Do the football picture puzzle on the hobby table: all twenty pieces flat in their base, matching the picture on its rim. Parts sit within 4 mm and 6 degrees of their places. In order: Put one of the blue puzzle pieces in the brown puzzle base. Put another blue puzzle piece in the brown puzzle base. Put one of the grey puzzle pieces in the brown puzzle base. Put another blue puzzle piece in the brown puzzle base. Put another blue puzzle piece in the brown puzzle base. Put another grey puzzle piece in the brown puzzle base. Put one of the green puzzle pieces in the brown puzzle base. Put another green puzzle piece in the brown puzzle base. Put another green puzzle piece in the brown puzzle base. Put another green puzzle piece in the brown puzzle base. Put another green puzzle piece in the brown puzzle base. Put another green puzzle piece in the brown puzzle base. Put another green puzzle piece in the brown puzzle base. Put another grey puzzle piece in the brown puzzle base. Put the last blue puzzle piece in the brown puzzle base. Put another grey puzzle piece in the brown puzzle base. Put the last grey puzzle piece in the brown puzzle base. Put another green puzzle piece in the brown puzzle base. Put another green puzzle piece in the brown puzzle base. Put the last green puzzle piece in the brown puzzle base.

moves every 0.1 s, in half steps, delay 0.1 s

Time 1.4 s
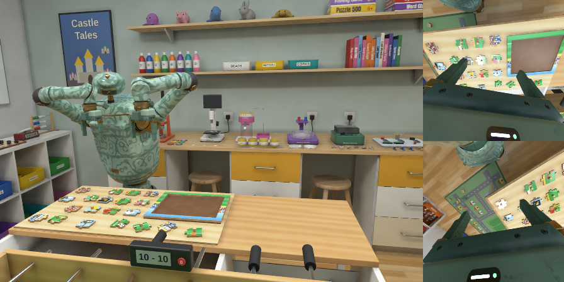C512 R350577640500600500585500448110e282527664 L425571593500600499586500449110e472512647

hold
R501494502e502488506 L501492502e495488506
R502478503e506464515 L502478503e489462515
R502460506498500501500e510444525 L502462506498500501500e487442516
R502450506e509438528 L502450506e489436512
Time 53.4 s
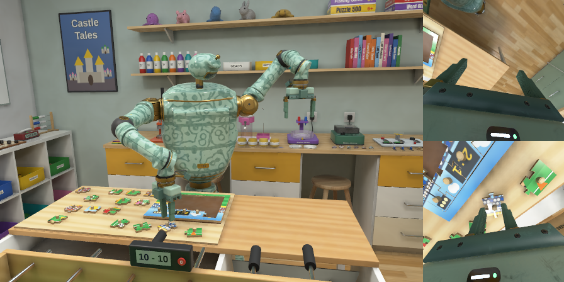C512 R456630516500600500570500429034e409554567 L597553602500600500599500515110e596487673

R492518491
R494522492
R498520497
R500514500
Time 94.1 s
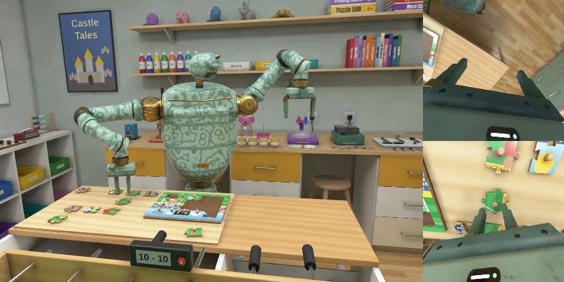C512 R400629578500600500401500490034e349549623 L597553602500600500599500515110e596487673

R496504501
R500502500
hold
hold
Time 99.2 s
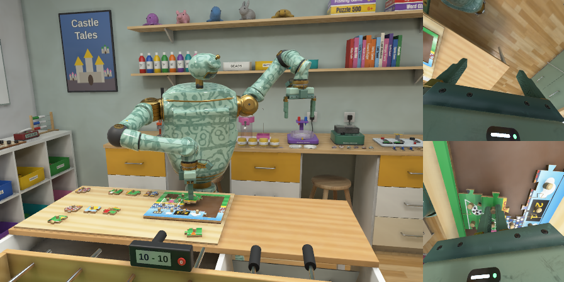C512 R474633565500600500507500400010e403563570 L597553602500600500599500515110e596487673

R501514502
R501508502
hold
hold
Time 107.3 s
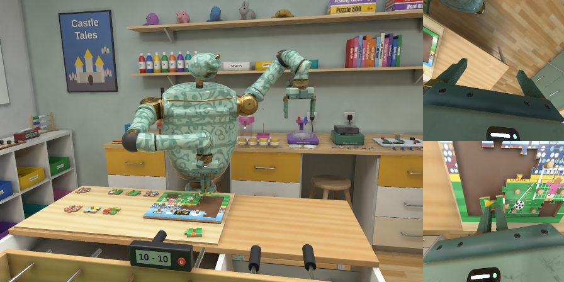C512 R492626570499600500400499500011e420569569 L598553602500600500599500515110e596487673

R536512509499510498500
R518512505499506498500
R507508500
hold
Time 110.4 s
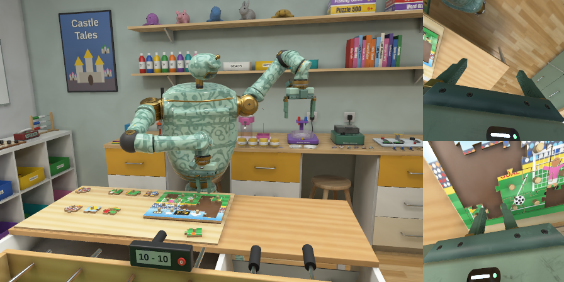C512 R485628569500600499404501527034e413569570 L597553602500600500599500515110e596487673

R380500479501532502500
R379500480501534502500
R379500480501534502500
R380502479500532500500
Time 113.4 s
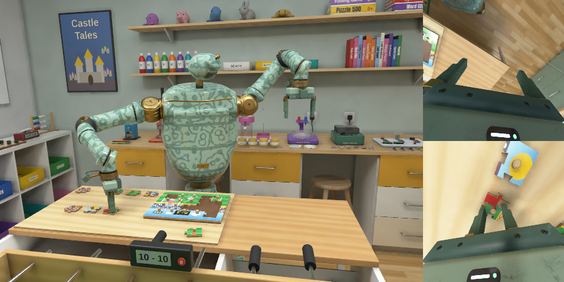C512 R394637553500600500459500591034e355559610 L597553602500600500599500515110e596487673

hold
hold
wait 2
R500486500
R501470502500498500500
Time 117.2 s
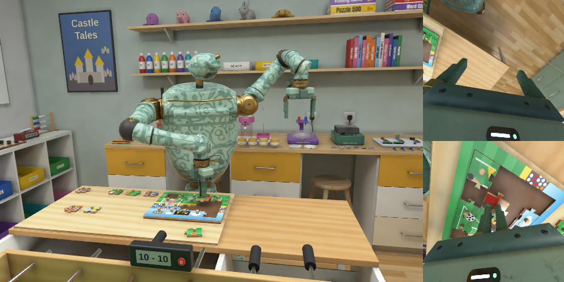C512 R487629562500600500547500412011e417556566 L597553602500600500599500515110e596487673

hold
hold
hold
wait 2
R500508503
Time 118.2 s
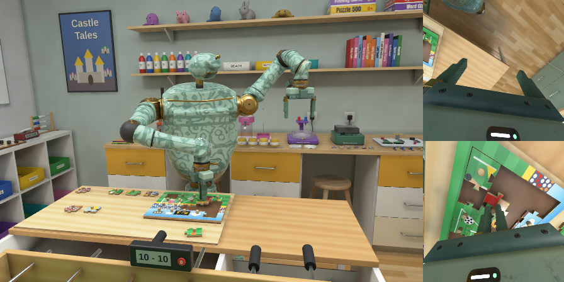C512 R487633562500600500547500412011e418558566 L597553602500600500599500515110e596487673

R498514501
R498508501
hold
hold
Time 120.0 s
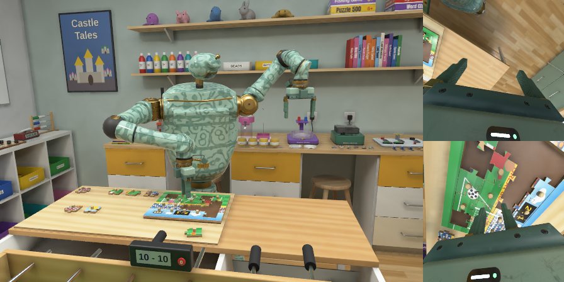C512 R466628562500600499543499409034e397553571 L597553602500600500599500515110e596487673

R380500499501508502500
R380500499500510500500
R380500499501510502500
R380500499501508502500
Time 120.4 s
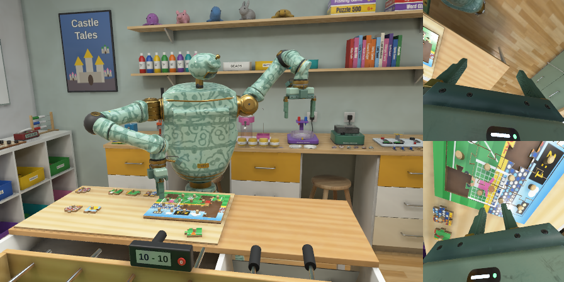C512 R439628562501600500536499407034e374551584 L597553602500600500599500515110e596487673

R380498499500508503500
R380498499500510503500
R380500499500510500500
R380500499500508500500
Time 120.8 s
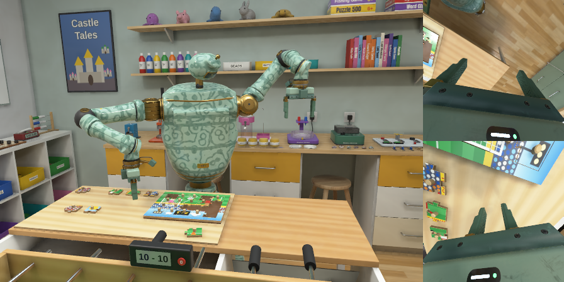C512 R413628562500600500530500404034e358549603 L597553602500600500599500515110e596487673

R380500499501508502500
R380500499500510503500
R381500500500510503500
R381498497500508500500
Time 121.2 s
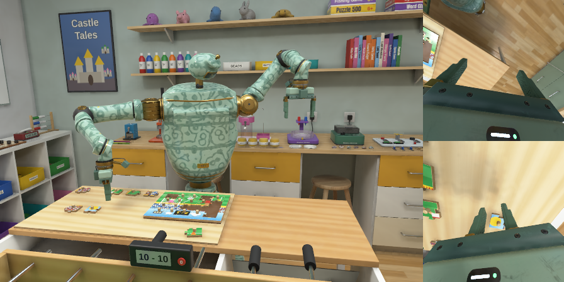C512 R386628562501600500523500403034e350548620 L597553602500600500599500515110e596487673

R383498496500508500500
R397502499500508503500
R417504499500506503500
R444508500500504500500
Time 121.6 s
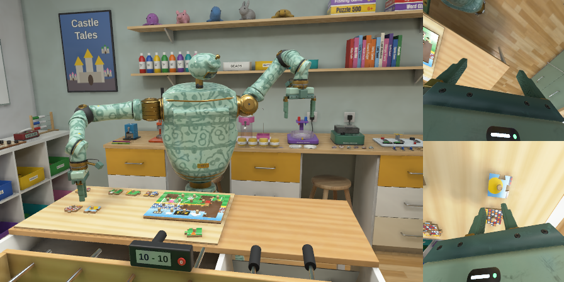C512 R361628562500600500517500401034e348547628 L597553602500600500599500515110e596487673

R464512498
R480512499500502503500
R493508500
hold
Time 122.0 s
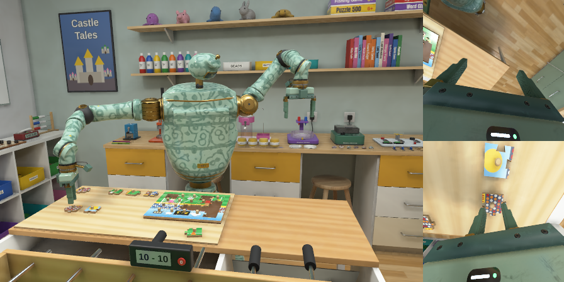C512 R351630562500600500515500401034e348547628 L597553602500600500599500515110e596487673

hold
hold
hold
R501514504
R502528506
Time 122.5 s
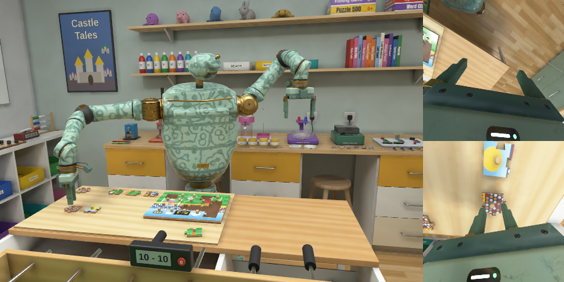C512 R351631562500600500514500401034e348547628 L597553602500600500599500515110e596487673

R501526504
R500520503
hold
hold
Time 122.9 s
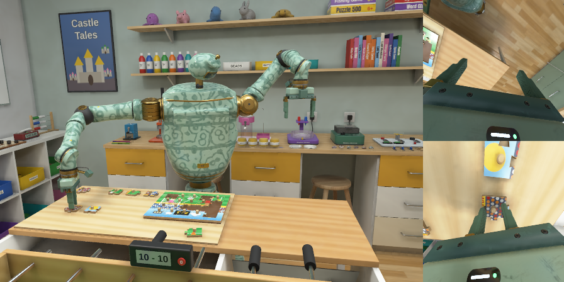C512 R351636562499600500514500401034e348548627 L597553602500600500599500515110e596487673

hold
R501500502499500498466
hold
hold
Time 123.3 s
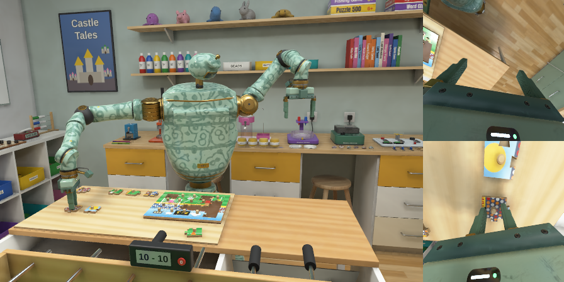C512 R351637563500600500514500401016e348548627 L597553602500600500599500515110e596487673

hold
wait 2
R500484500
R503470500
R520460498
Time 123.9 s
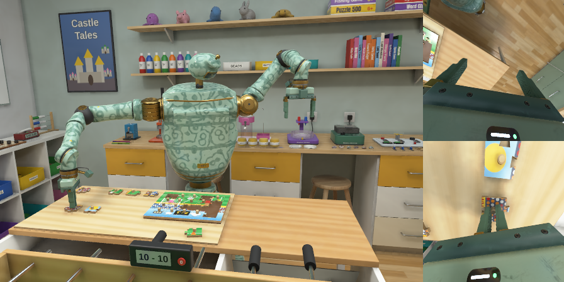C512 R351635563500600500514500401010e348548627 L597553602500600500599500515110e596487673

R544456496
R573466493
R596480491503502500500
R614492489
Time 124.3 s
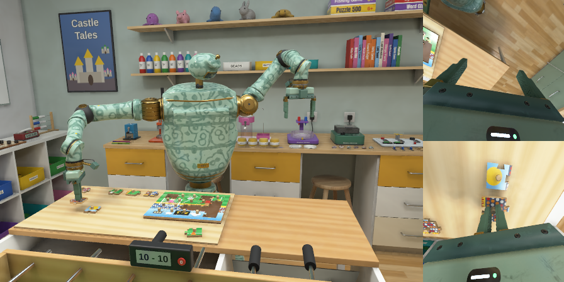C512 R361627561500600499514499401010e348547628 L597553602500600500599500515110e596487673

R626498488
R628500489499502498500
R628500489
R628500489e538504418
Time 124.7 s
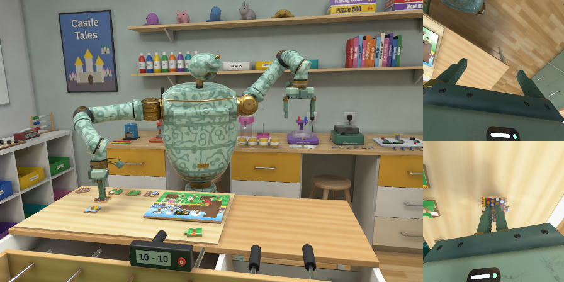C512 R388626558499600500513500401010e351549616 L597553602500600500599500515110e596487673

R628498489e547504414
R628498489502502499500
R628500489
R627498487499502498500
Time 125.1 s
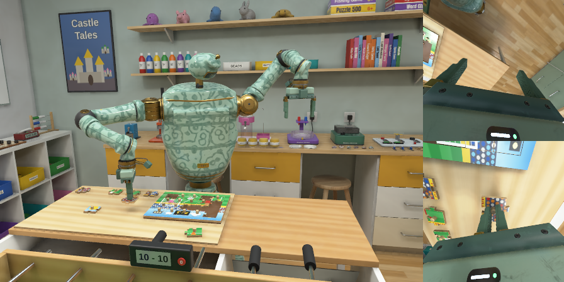C512 R417626556499600500512501401010e362551597 L597553602500600500599500515110e596487673

R628498489
R628500489
R628500489
R627498487499502498500
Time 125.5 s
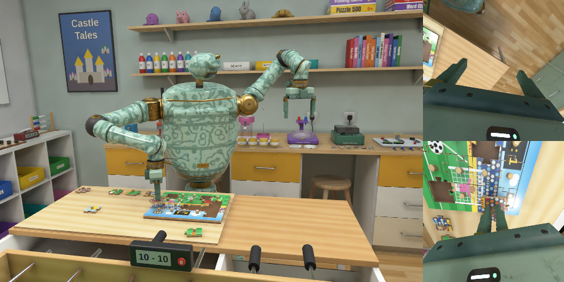C512 R445626552499600500511500401011e381554579 L597553602500600500599500515110e596487673

R627498487
R627498490
R626498488499502498500
R608500488
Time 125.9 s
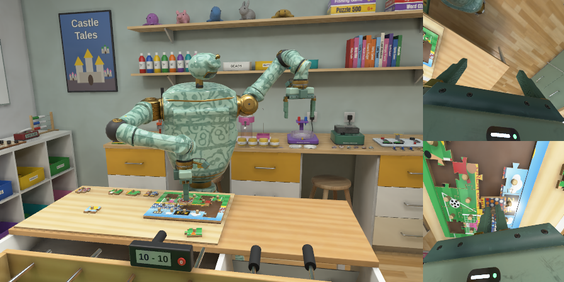C512 R474626549499600500510500400011e406557568 L597553602500600500599500515110e596487673

R588502490
R561508494
R538512495
R518510495502500499500
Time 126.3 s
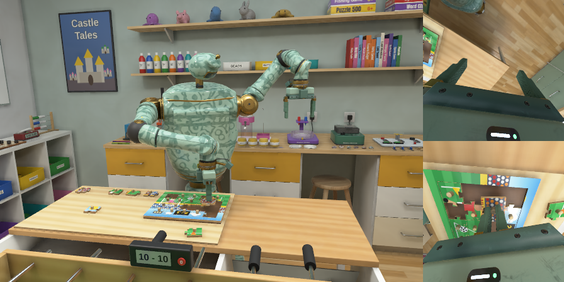C512 R494627547500600500509500400011e426559566 L597553602500600500599500515110e596487673

R506506498
hold
R499500498
hold
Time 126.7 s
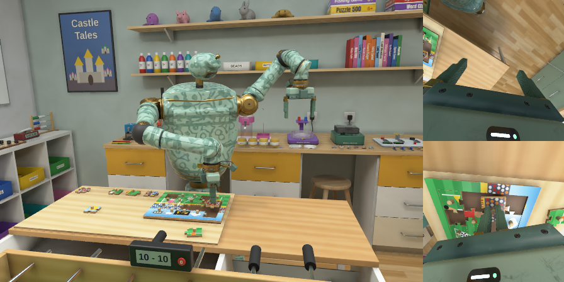C512 R497629547500600501509501400011e429560567 L597553602500600500599500515110e596487673

hold
hold
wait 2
R498508501500504500500
R497518500500506500500
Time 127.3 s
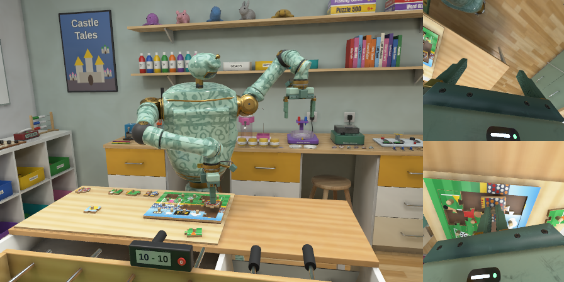C512 R497629547500600500509500400011e429560567 L597553602500600500599500515110e596487673

R497522500
R498522501
R501520502
R503514500
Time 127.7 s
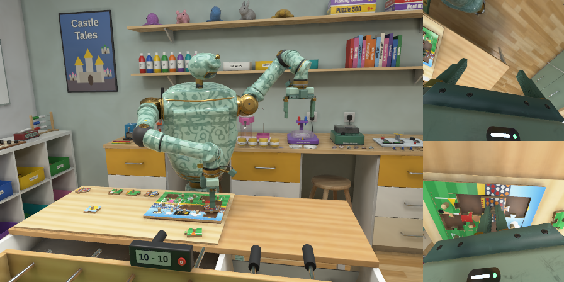C512 R496634547500600501507501400011e429563567 L597553602500600500599500515110e596487673

R500508500
hold
hold
R500502500500500500500
R500502500500500500523
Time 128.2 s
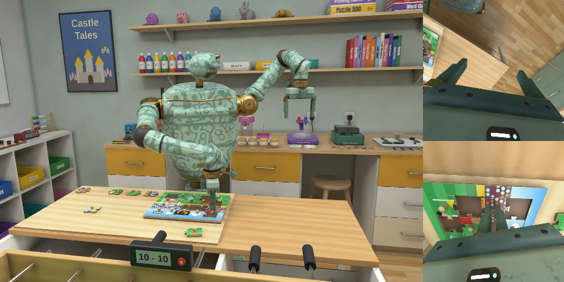C512 R497635547500600500506500400011e430564568 L597553602500600500599500515110e596487673

hold
hold
hold
R500496503
R500484503
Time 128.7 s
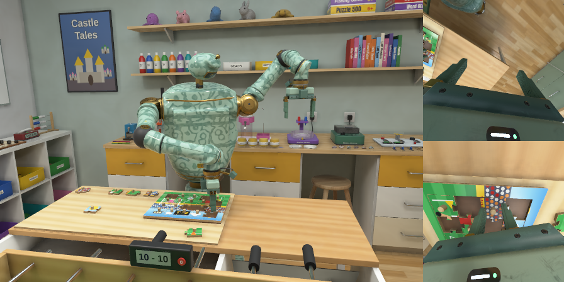C512 R497636546500600500506500400034e430564568 L597553602500600500599500515110e596487673

R496470501500502500500
R478460500500512500500
R455458502500522500500
R426472505500536500500
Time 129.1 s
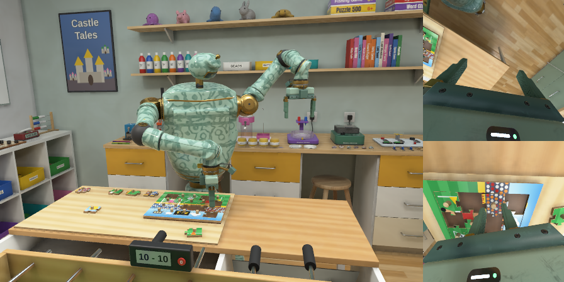C512 R495630547500600500502500400034e427561567 L598553602500600500599500515110e596487673

R401484505500550500500
R384494505501560502500
R373498506501566502500
R369500508500568500500
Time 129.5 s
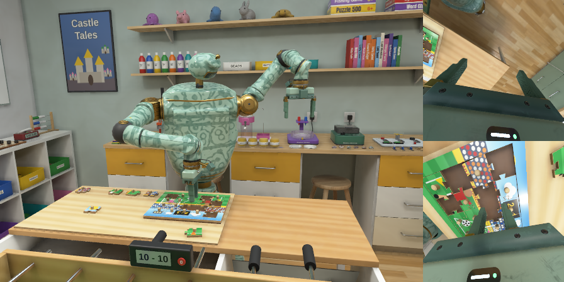C512 R474626548500600500467500406034e406559569 L597553602500600500599500515110e596487673

R369500508502568499500
R371500507503566500500
R369502508501566502500
R369500508501566502500
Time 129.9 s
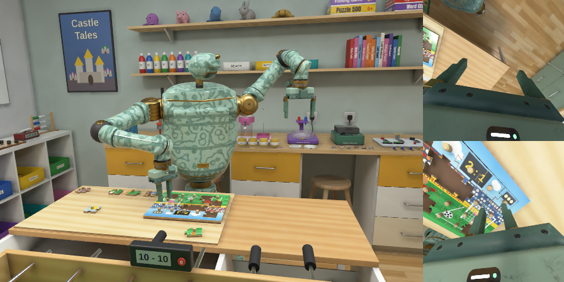C512 R446626550501600500425501434034e381559580 L597553602500600500599500515110e596487673

R371500507501566502500
R371500507501568502500
R371500507501566502500
R370500505500566500500
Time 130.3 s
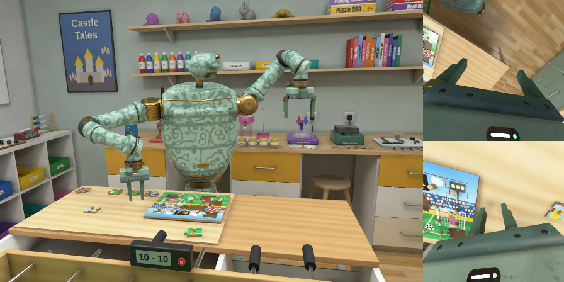C512 R417626551500600500402500480034e363557597 L597553602500600500599500515110e596487673

R371500507500566500500
R369500508501566502500
R371500507501566502500
R373500506500566500500
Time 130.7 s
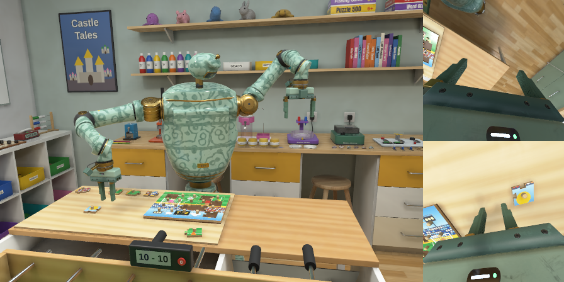C512 R388626553500600500405500531034e353552614 L597553602500600500599500515110e596487673

R371500507500566500500
R371498507500566500500
R371498507500566500500
R373500506501566502500
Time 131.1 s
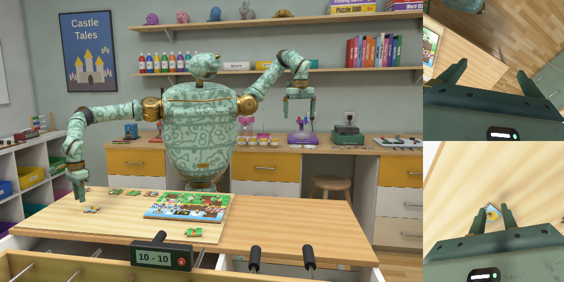C512 R359626555501600500433500574034e349548623 L597553602500600500599500515110e596487673

R375500506501564502500
R390500506500556500500
R410500504498546501500
R436500503500532503500
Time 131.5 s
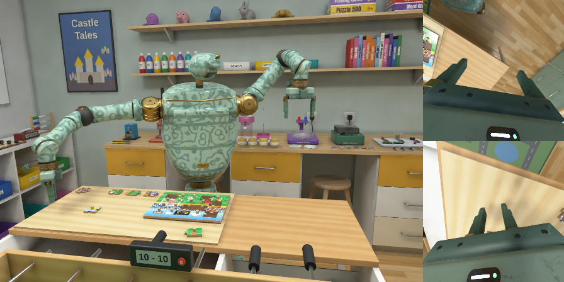C512 R332626557501600500476500597034e349549623 L597553602500600500599500515110e596487673

R460500501501522502500
R483500500
R496500501
hold
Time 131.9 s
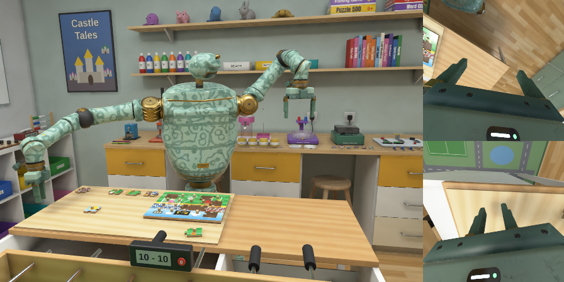C512 R322626557501600500494500600034e350550620 L597553602500600500599500515110e596487673

hold
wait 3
R502500499
hold
hold
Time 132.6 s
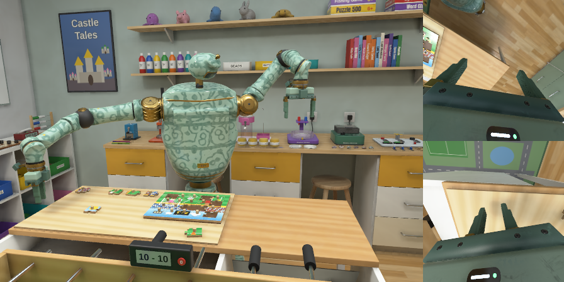C512 R322626557500600500493500600034e350550620 L597553602500600500599500515110e596487673

hold
B500503500
B501512500
B503526501
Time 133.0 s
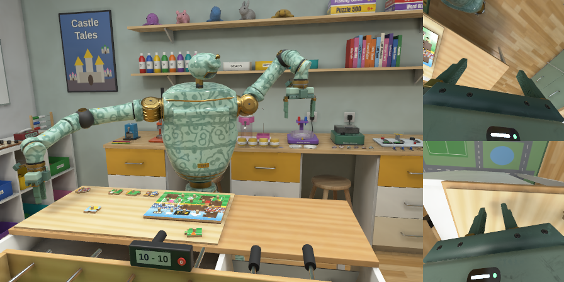C512 R322626557500600500493500600034e351550620 L598553602501600500599499515110e596487673

R506494501 B504538502
B504547502
B505553502
B505555502
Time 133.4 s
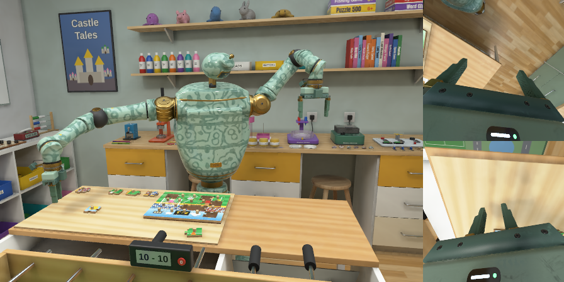C512 R342626557500600500493500600034e366550620 L617553603500600500599500515110e612487675

B505554502
B505550502
B504542502
B503531501
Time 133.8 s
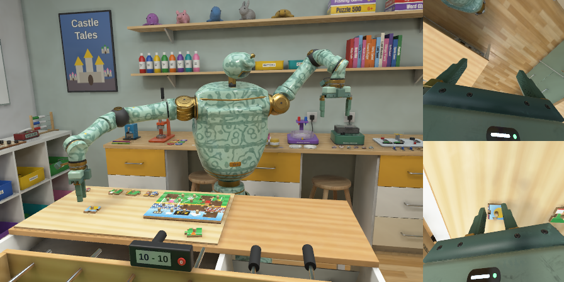C512 R366626557500600500492500600034e391550621 L641553605500600500599500516110e636487676

B502519501
hold
hold
R505518504 B500500500
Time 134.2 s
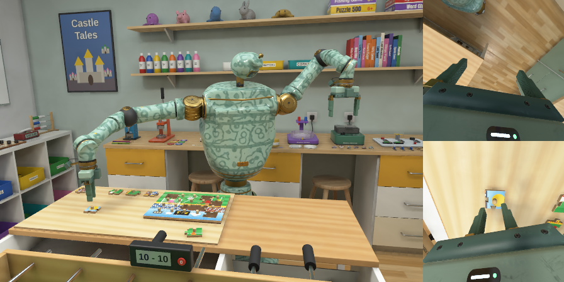C512 R373626557500600500492500600034e400550621 L648553606500600500599500516110e645487677

R516532506
R515536504
R506536501
R498532501
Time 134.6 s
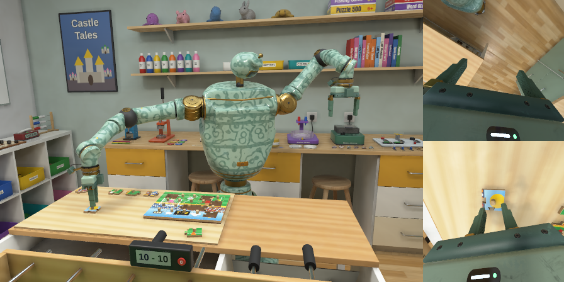C512 R375633558500600500492500600034e401552621 L648553606500600500599500516110e645487677

R500520500
R501508502
hold
hold
